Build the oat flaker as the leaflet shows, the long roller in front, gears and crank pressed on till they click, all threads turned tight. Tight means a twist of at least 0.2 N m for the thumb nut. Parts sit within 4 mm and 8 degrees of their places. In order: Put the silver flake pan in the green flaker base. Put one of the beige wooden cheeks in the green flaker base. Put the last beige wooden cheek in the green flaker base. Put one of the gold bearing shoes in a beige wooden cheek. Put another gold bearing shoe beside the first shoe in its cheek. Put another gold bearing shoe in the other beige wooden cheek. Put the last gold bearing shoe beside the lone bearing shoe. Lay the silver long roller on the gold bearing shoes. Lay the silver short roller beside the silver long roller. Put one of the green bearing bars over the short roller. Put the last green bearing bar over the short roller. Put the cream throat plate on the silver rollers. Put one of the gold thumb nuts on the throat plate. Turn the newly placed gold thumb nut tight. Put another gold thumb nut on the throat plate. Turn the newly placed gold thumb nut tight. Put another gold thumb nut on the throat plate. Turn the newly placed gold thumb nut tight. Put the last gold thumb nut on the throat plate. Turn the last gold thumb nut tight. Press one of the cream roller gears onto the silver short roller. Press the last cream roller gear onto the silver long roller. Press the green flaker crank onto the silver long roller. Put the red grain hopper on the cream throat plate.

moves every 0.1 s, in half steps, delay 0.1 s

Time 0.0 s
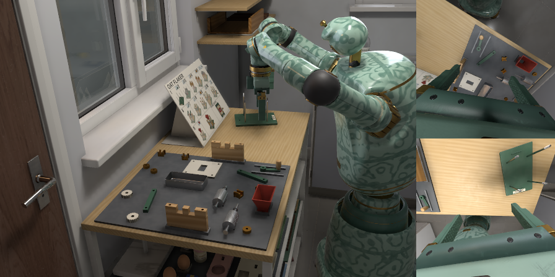C525 R557634663501600501505499600110e586599726 L538627573500600500493500400110e569586509

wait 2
Re502496501 Le500498500
R500502500e504492501 L500502500e500494500
Re506490502 Le501490498
Re506486502 Le500488497
Re507482500 Le501486498
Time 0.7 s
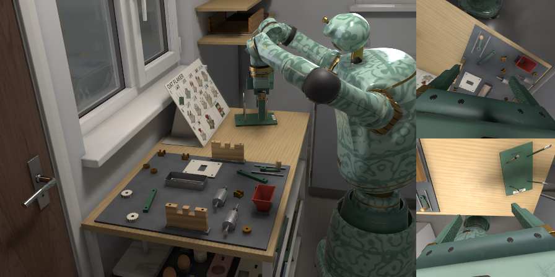C525 R557634663501600501505499600110e587596726 L537627573500600500493500400110e569584509

Re507482500 Le501486498
Re509480502 Le502486497
Re510478500 L503500500e504482498
R500500500e507480500 Le504484498
R500498500e507482500 Le503486500
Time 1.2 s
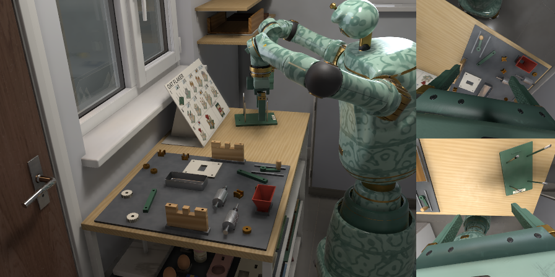C525 R557634663501600500505499600110e589592726 L538628573500600500493500400110e570581509

Re506484499 L500498500e503486500
Re506486499 Le503488500
R502496501 L503496500
hold
L500498500
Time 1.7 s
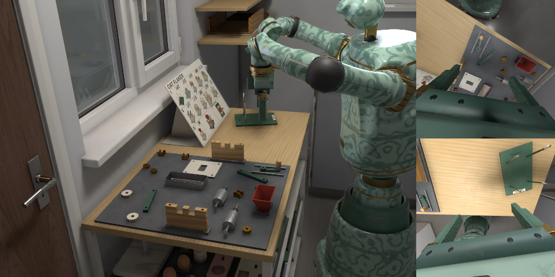C525 R558634663501600500505500600110e590588726 L538627573500600500493500400110e570577509

Re500496500 Le500498500
hold
hold
hold
B500500496
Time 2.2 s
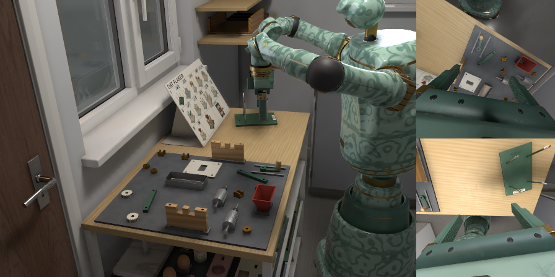C525 R557634663501600500505500600110e591588726 L538627573500600500493500400110e570577509

B501499487
B502498475
B502498462
B503498451
B504497443
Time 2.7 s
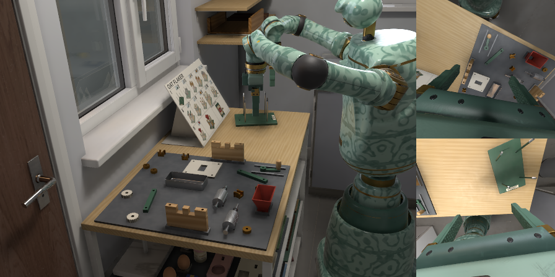C525 R562634673501600500515500599110e599588732 L534627585500600500484500401110e563577516

B504496435
B505495428
R502500501 B505495426
B505496425
B504496427
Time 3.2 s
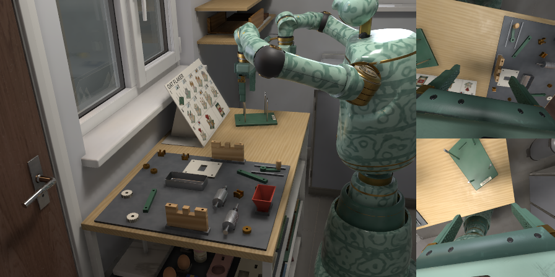C525 R581634698501600500540500592110e630588745 L531627621500600500459500409110e541577546

B504496431
B504496436
B504497446
B503497455
B502498466
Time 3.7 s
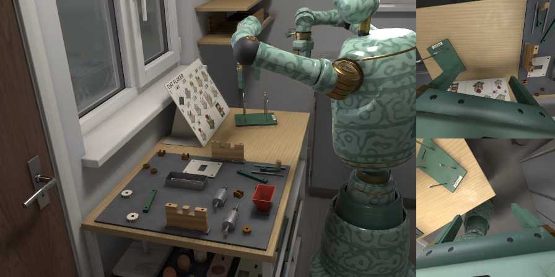C525 R603634716501600500561500579110e664588750 L536627653500600500438500421110e527577579

B501499478
hold
hold
hold
hold
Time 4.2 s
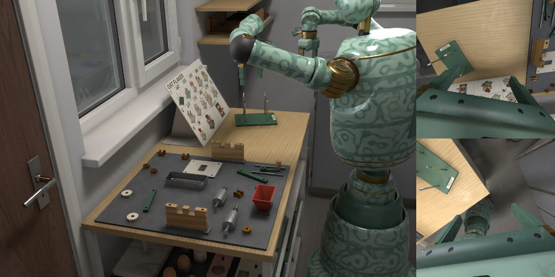C525 R608634719501600500565500576110e674588750 L538627660500600500434500425110e525577589

hold
R523502512500522500500 L488508479500498500500
R546506525500546500500 L471518456500494500500
R563508533500562500500 L460526437500492500500
R571508539500570500500 L452530424500492500466
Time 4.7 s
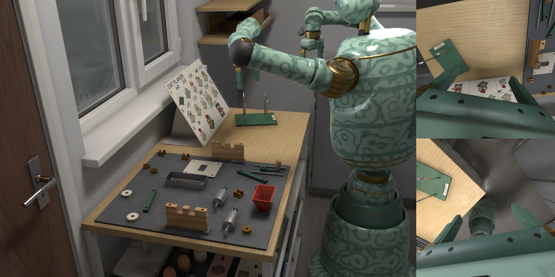C525 R615635723501600499580500559110e679589750 L534630654500600501436500423110e524579584

R574508541500574500500 L445534416500490500500
R574510541500574500500 L445536416500490500500
R574510541501574498500 L445536416497490500500
R576510542501574498500 L445534416497490500500
R576510542500574500500 L444536415499490502500
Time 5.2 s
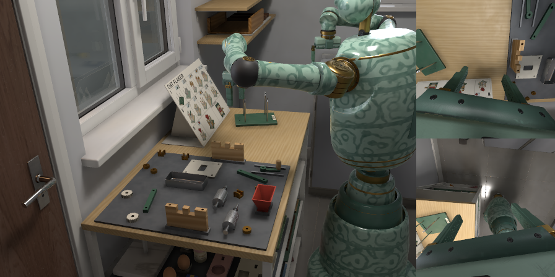C525 R635638734500600500600500493110e703596747 L519640631500600501444501417076e524589561

R576510542500574500500 L444536415499490502500
R577510541501574498500 L445536416500490500500
R574510541500574497500 L444536418500492500500
R576510542498576499500 L444536415497490500500
R574508541500574500500 L445534416497490500500
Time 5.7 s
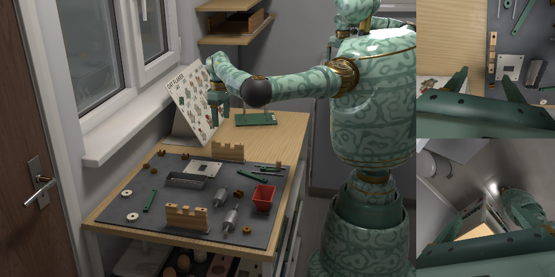C525 R655641746500600499571500429110e723603736 L504650608500600501451501413076e531598542

R564508535501564498500 L444534418499490502500
R550506527501548498500 L444536418499490502500
R528502516501526498500 L444536418499490502500
L444534418499490502500
R500500500500502500500 L444534418499490502500
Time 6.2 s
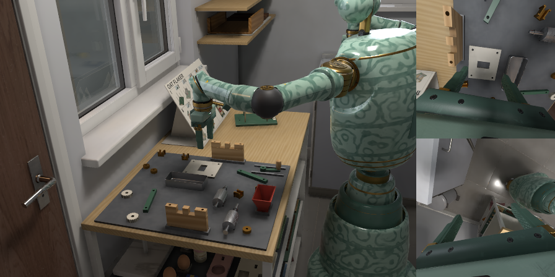C525 R668642753500600500533500406110e734606727 L487661582500600500461500408076e538604532

R500500500500500500500e498506503 L446538419500490503500
L449542424500492503500
L452546434499492502500
L470546460499494502500e490498510
R500500500 L489544484
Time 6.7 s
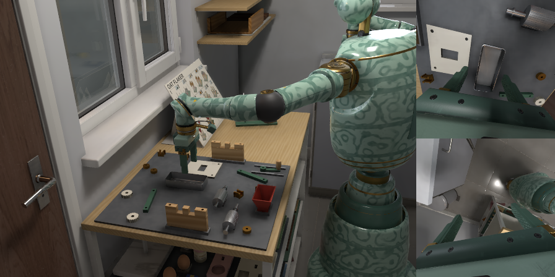C525 R668642753500600500533500406110e734606727 L474674564501600500468500405076e538606532

L497524498
L499508502
hold
hold
hold
hold
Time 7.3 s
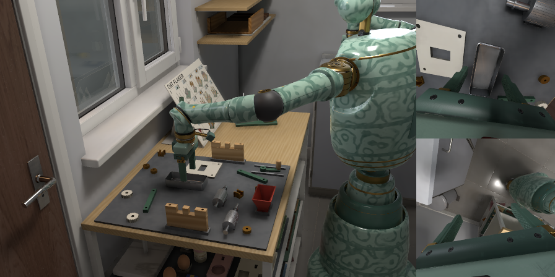C525 R668642753500600500533500406110e733606728 L474677564500600500468500405076e537606533

hold
L500498503
hold
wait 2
L500514497501498498500
L501530496
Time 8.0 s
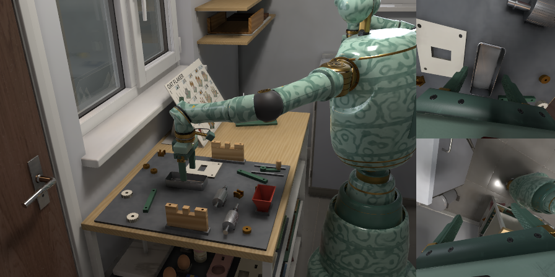C525 R668642753500600500533500406110e733606728 L474677564500600500468500405076e537606533

L501532498
L501524498502500501460
L501512498502500501460
L501502498500500500460
L500500500499500502490
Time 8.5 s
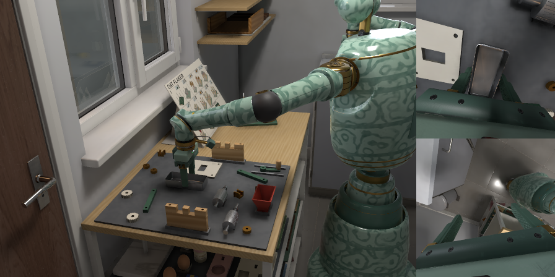C525 R668642753500600500533500406110e733606728 L474684564500600501469501405059e536607534

L500496500500502500490
L500474500500504500490
L501448506500510500500
L509432524500526500500
L517426550500540500500
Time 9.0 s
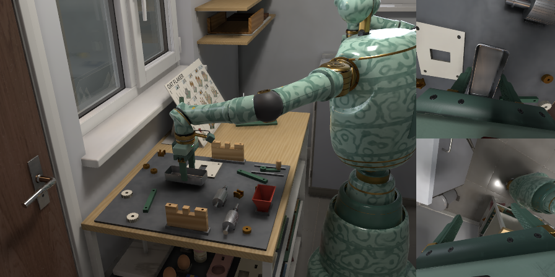C525 R668642753500600500533500406110e733606728 L474676565500600500463500407059e537606533

L523438575500548500500
L527454590500552497500
L531468598500554497500
L534476601501554498500e476488535
L534480601500552500500e474484541
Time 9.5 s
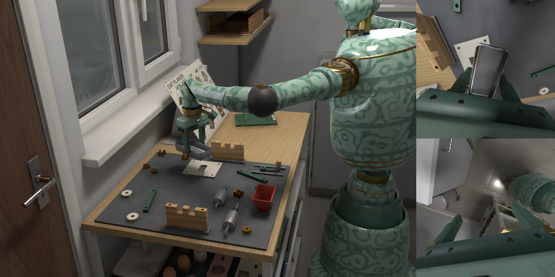C525 R668642753500600500533500406110e734606728 L481663587500600500424500434059e534604537

L534482601502552501500
L535484599501550498500
L535482599501550498500
L538482599500552500500
L541482596500552500500
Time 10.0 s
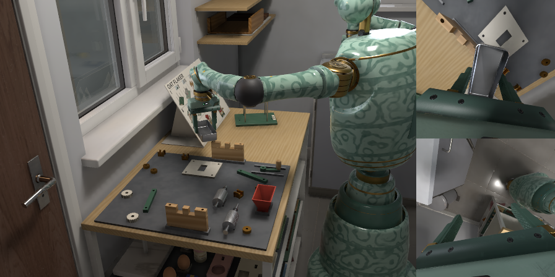C525 R668642753500600500533500406110e733606728 L491658615500600500402500478059e527600550

L542482597503552500500
L543482595503550500500e484484568
L546482595500550500500
L547482593500552500500
L550484590501552498500
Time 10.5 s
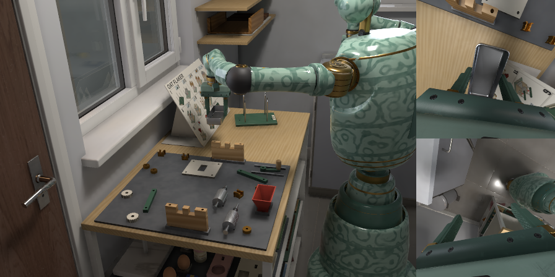C525 R668642753500600500533500406110e734606728 L503654642500600499404500528059e521597570

L551482591503550500500
L554480591502550501500
L557482588502552501500
L559482587501552498500
L561482586501550498500
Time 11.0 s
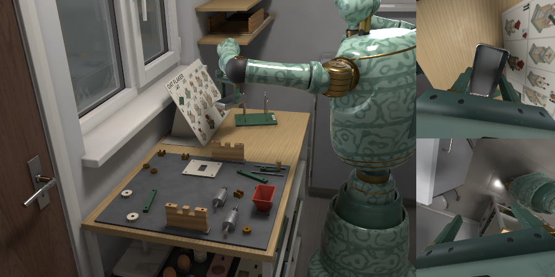C525 R668642753500600500533500406110e734606728 L517649667500600500430500571059e521596593

L560482583502550501500
L563482585502552501500
L563482585502552501500
L562484584502550501500
L559492582503548500500
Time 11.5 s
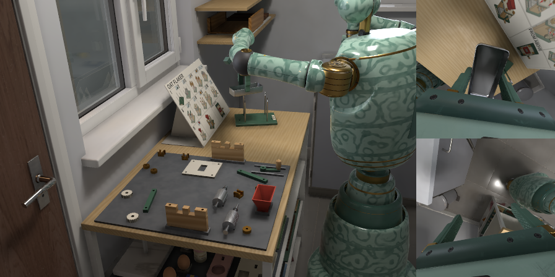C525 R668642753500600500533500406110e733606728 L534645691500600500472500596059e529596617

L553502573503544500500
L535518546502530501500
L514530518502516501500
L500522503
L498506499
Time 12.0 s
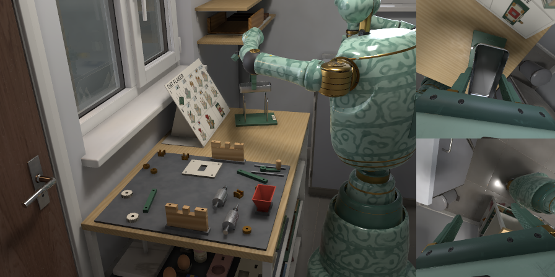C525 R668642753500600500533500406110e733606728 L544649704500600500501500600059e539601632

hold
hold
hold
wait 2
L501498498
L502498497
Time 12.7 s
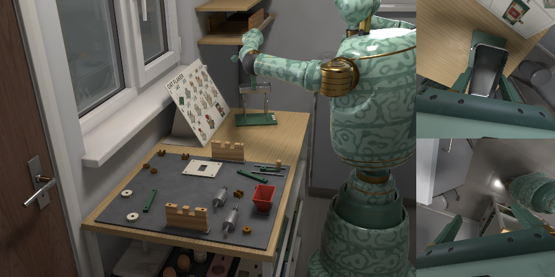C525 R668642753500600500533500406110e734606728 L544649704500600501501499600059e539601632

hold
hold
hold
L500516500
L498536499498502499500
L500550497
